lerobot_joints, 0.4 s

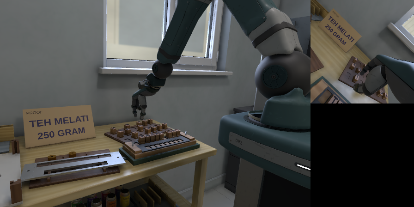R joints 85 28 122 -7 3, 125 -514 138, 3 -1 -100, 5 -100 1, 18, tips 15 24 124, 15 70 125, 6 43 74. Torso joints 626. Base. Camera 552 211 365, -56 -80 -20, -82 57 5
{"j1.pos": 84.7, "j2.pos": 27.8, "j3.pos": 122.0, "j4.pos": -7.4, "j5.pos": 2.9, "grip.pos": 18, "thumb_x.pos": 14.8, "thumb_y.pos": 24.2, "thumb_z.pos": 124.4, "index_x.pos": 15.2, "index_y.pos": 70.2, "index_z.pos": 125.0, "middle_x.pos": 6.3, "middle_y.pos": 43.2, "middle_z.pos": 73.7, "t1.pos": 626.3, "forward.pos": 0.0, "left.pos": 0.0, "turn_left.pos": 0.0}

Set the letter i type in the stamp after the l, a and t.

{"j1.pos": 85.8, "j2.pos": 40.4, "j3.pos": 108.6, "j4.pos": -6.5, "j5.pos": -11.2, "grip.pos": 18, "thumb_x.pos": 14.9, "thumb_y.pos": 23.9, "thumb_z.pos": 124.4, "index_x.pos": 15.2, "index_y.pos": 69.8, "index_z.pos": 125.0, "middle_x.pos": 6.3, "middle_y.pos": 43.3, "middle_z.pos": 74.0, "t1.pos": 626.4, "forward.pos": -0.1, "left.pos": 0.0, "turn_left.pos": 0.0}
